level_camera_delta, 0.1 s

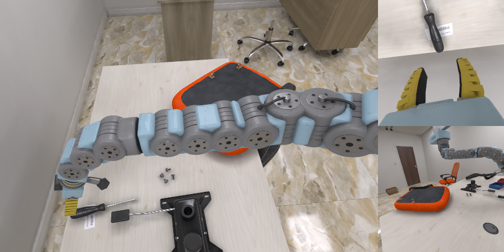R -388 722 283, -41 91 -12, 27 0 -96, 66. Base. Camera 854, -1 78 63, 100 2 0

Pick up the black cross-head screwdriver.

R500520500500500500499 B500500500
